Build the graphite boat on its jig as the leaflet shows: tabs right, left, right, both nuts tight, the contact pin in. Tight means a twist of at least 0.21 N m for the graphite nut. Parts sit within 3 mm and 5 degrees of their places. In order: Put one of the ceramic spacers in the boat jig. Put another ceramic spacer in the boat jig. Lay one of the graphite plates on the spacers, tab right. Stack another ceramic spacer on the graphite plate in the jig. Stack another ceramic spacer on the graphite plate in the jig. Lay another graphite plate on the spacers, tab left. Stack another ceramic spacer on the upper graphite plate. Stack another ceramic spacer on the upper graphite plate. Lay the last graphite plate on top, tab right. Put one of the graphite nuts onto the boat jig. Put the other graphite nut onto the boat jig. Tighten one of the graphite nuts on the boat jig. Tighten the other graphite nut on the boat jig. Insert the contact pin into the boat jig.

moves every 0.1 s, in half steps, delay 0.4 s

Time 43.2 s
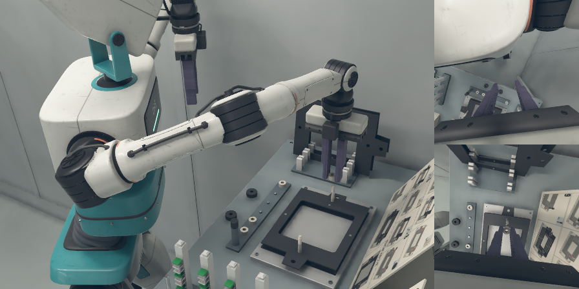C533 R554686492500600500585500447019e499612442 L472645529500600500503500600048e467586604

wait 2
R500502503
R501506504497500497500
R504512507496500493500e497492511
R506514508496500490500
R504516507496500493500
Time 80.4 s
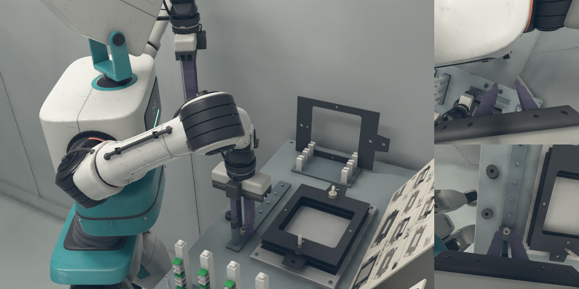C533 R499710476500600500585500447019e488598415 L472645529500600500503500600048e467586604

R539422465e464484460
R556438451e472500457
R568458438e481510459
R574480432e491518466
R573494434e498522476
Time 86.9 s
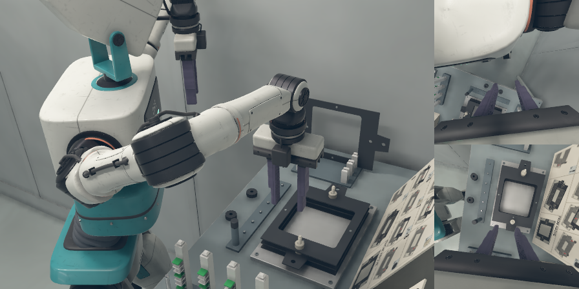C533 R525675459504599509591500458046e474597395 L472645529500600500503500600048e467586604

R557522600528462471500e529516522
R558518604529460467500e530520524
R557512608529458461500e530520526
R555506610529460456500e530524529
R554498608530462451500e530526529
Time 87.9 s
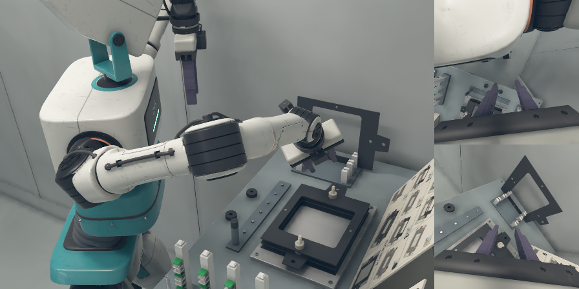C533 R554682513533568566582445515046e490607410 L472645529500600500503500600048e467586604

R523470559519488446500e520532531
R519472549516492449500e517530528
R515472539513494455500e516528527
R509472531512498459500e513526524
R506476523509500465500
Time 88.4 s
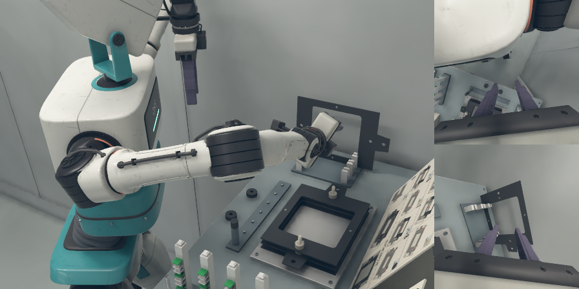C533 R562675532547532582540409513046e497616419 L472645529500600500503500600048e467586604

R503482517508500472500
R503484511505502477500
R500490508504502484500
R499494504503502491500
R500498500
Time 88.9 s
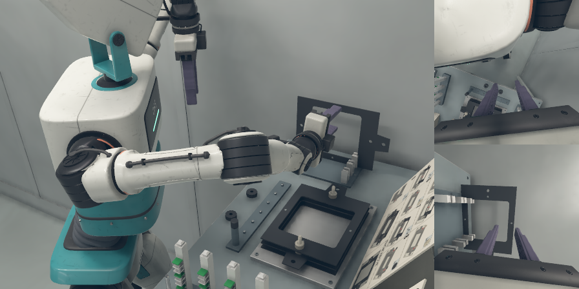C533 R564669539552509585509401505046e500623425 L472645529500600500503500600048e467586604

hold
hold
R504500507
R509500514e504516507
R513500524e507530510
R519500527e506522517
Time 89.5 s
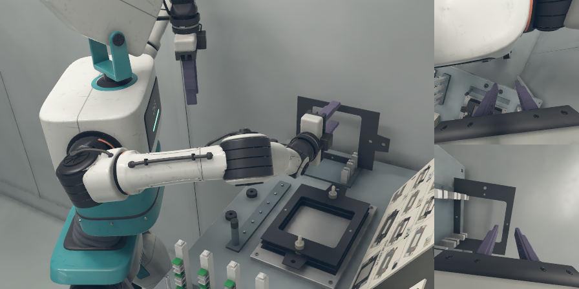C533 R564668540553503584502400503046e501624427 L472645529500600500503500600048e467586604

R517500528
R514500522
R510500515
R507500510
hold
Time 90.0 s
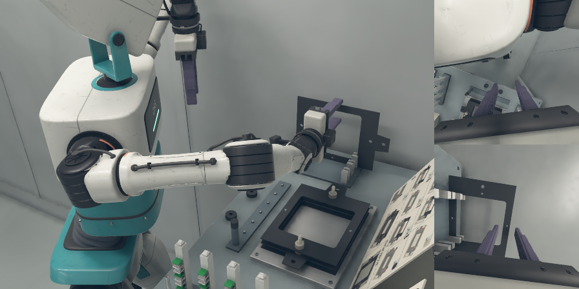C533 R568668545553503584502400503046e502629431 L472645529500600500503500600048e467586604

hold
R500500500500500500463
hold
hold
hold
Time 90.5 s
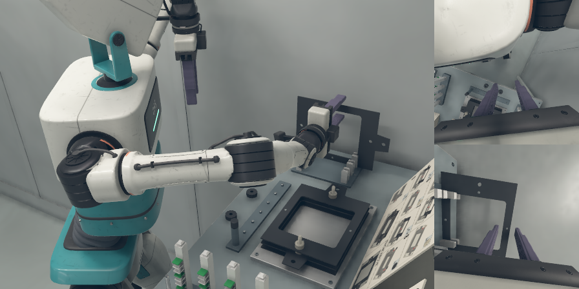C533 R570668549553503585502400503046e503630434 L472645529500600500503500600048e467586604

hold
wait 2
R500492500
R500482500
R500468500
R500456500
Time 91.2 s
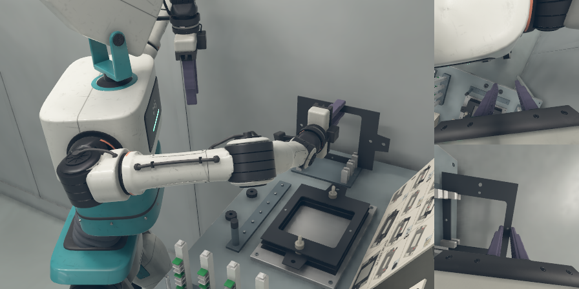C533 R570668549553504584502400503019e503630434 L472645529500600500503500600048e467586604

R500450500
R500452500
R500464500
R500478500
R500490500501500499500
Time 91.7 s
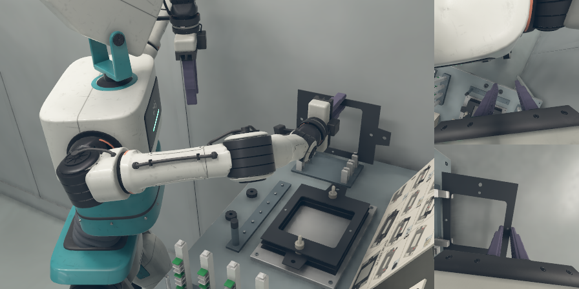C533 R570660549553504584502400503019e502624432 L472645529500600500503500600048e467586604

hold
hold
R501498496497500503500
R501496490493500510500
R504494482486502517500
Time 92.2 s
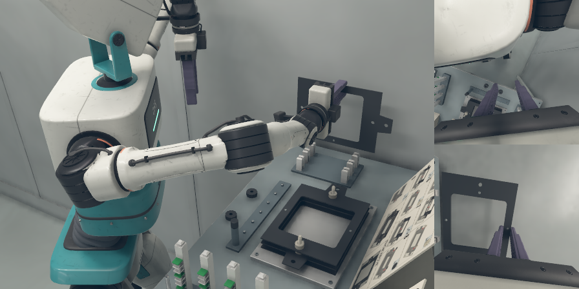C533 R570653549553503585501400503019e501621432 L472645529500600500503500600048e467586604

R504492473481504523500
R505492463476506533500
R506494453471510541500
R506498445471514544500
R505504441472516546500
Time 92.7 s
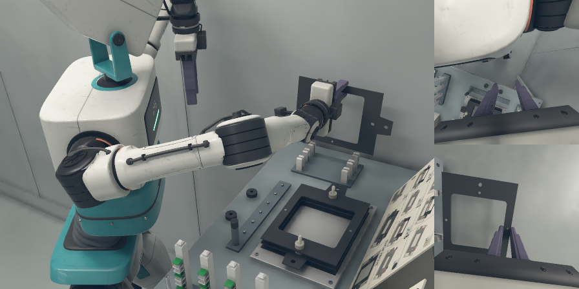C533 R571653546553514583511401510019e498612430 L472645529500600500503500600048e467586604

R503514433474520547500
R503520428475522546500
R502526426477526544500
R499534424478528543500e502502516
R495540419479532541500e513518501
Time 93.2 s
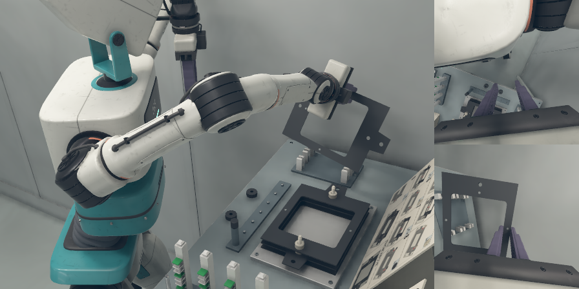C533 R572653529546559566555423531019e490595433 L472645529500600500503500600048e467586604

R492546414482536541500e517526494
R490548410482540538500e517526491
R487552410482540536500e517528491
R483554408484542534500e514526488
R479554407483544531500e514526483
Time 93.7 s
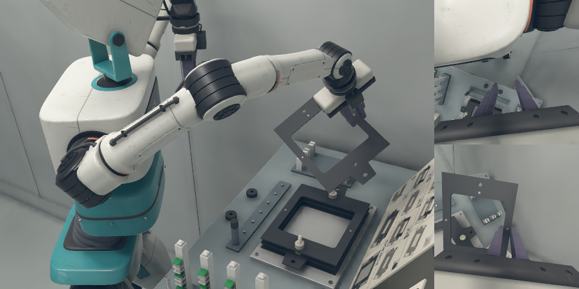C533 R571662508531586541588458521019e491596435 L472645529500600500503500600048e467586604

R475552408483546529500e511524477
R470550410483548526500e510522476
R469546414483548523500e507522473
R469540423485544519500e502518472
R474530438489536514500e502514477
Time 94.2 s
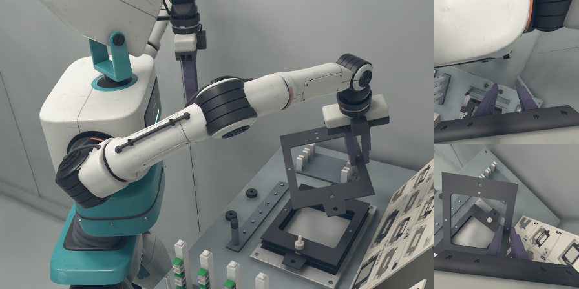C533 R567675485515597519599486490019e494603430 L472645529500600500503500600048e467586604

R478522454492528511500e501514482
R485514472493516507500e501510490
R493512487496508504500
R496510496
R499510499
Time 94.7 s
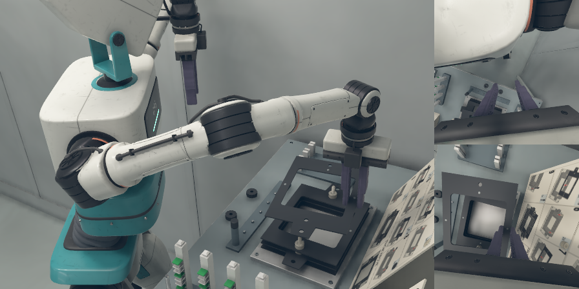C533 R559687463501600502587500450019e495608422 L472645529500600500502500600048e467587604

R500510500
R500510500
R500508500
hold
hold
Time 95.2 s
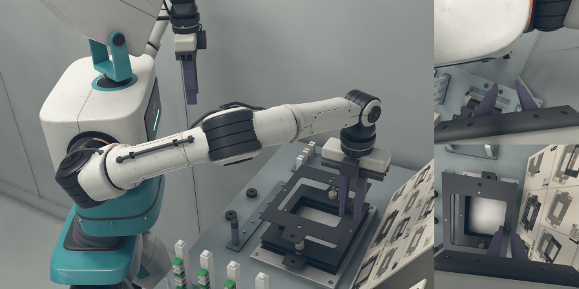C533 R558690461500600500585500447019e495609422 L472645529500600500503500600048e467586604

hold
R500502500
R500504500
R500508500
R501512501
R501512501
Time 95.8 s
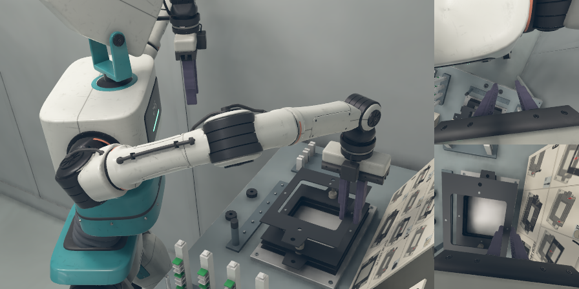C533 R558692461500600500585500447019e495610422 L472645529500600500503500600048e467586604

R500510500
R500510500
R500512500
R500512500
R500512500
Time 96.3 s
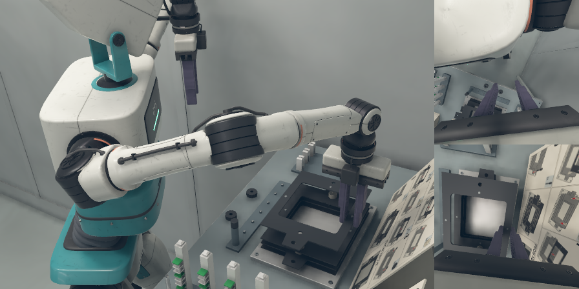C533 R558694461500600500585500447019e496611422 L472645529500600500503500600048e467586604

R500514500
R500516500
R500516500
R500514500
hold
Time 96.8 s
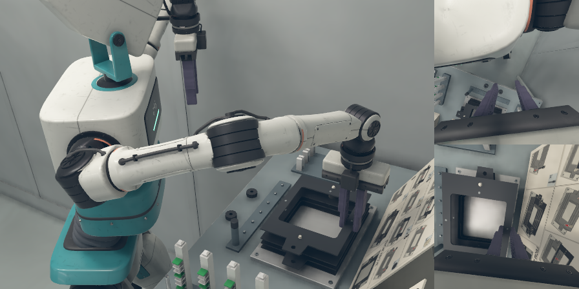C533 R558698461500600500585500447019e497613422 L472645529500600500503500600048e467586604

hold
hold
hold
hold
R500500500500500500517
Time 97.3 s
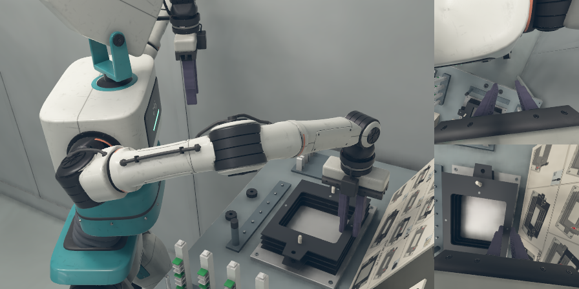C533 R558701461500600500585500447019e497614422 L472645529500600500503500600048e467586604

hold
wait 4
R499492499 L504504499500492500500
R497476500 L510514496500480500500
R493458499500490500500 L518530490500458500500
R486444495500470500500 L529548484500434500500e500488486
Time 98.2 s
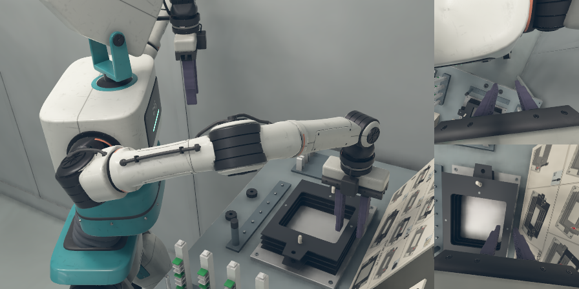C533 R558701461500600500585500447036e497614422 L472645529500600500503500600048e467586604

R474448486500446500500 L538558481500416500500e501484479
R462466482501424501500 L541564481499406499500e504482473
R453480479500410503500 L544566481499404499500e507482467
R452484478499406501500 L545566480500404497500e509482459
R452486478500404500500 L545566477500404497500e512482450
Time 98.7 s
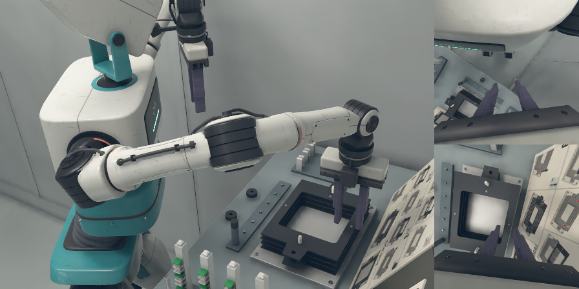C533 R555690460500600500595500467036e494609418 L478655526499600500455499589048e468584600

R452486478500404500500 L545566477499402499500e513482446
R452486478499404501500 L545568480499402499500e515484442
R452488478499402501500 L545568480499404499500e516486435
R452488478500402503500 L545566480500404497500e523498436
R452486478500404503500 L545566477500402497500e533510440
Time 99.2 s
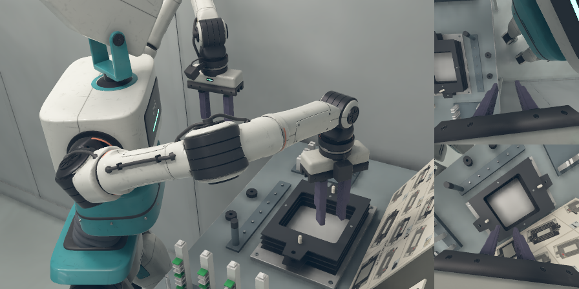C533 R543685454501600500589499545036e486607403 L489672521499600501404499528048e471579588

R456488479499412501500 L541568478499410499500
R463488484500424500500 L535570484499422499500e533520446
R473492488500446503500 L525562488500442497500e536530468
R484496493499470501500 L514546491500470497500e532532490
R493500499499488501500 L507528496499488499500e520522500
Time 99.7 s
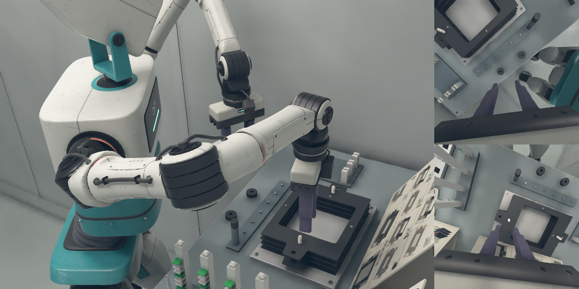C533 R529681448501600500510500599036e479609392 L502693515499600500425500434048e479580570

L501512499e509508503
L500502500e501500501
hold
hold
L500504500
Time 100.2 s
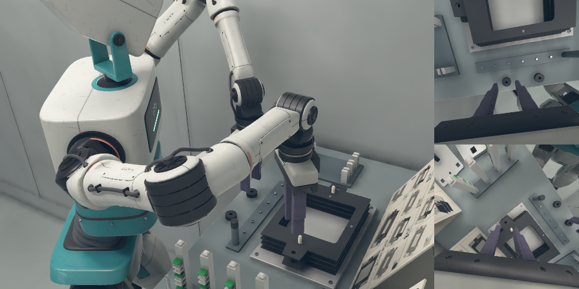C533 R525680446500600500483500598036e476610389 L506703513500600500447500415048e486587566

L500510500
L500518500e513516501
L500526500e523526508
L500530500e524532510
L500528500e521532510
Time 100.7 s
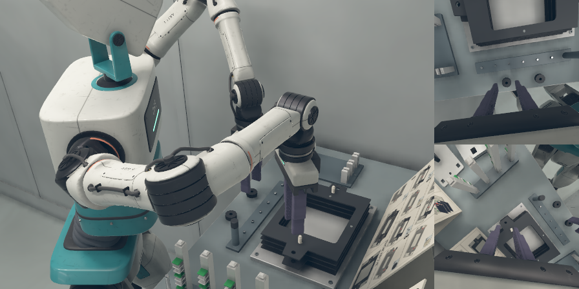C533 R525680446500600500483500599036e476610389 L506705513500600500447500415048e487587566

L500520500e517526508
L500512500500500500469e513516507
L500506500e507508504
hold
R500500500
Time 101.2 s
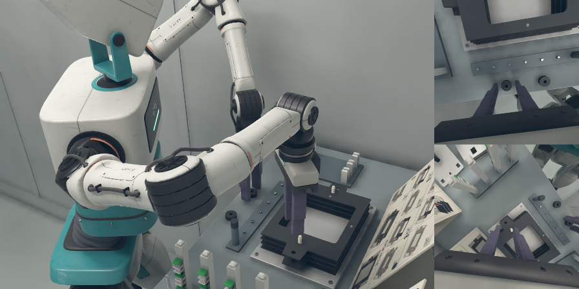C533 R525680446500600500483500599036e476610389 L506711513500600500447500415048e492594568

hold
hold
R499500501500502500512 L500498500
R493504510500512500500 L500488500
R486508520500528500500 L499474499
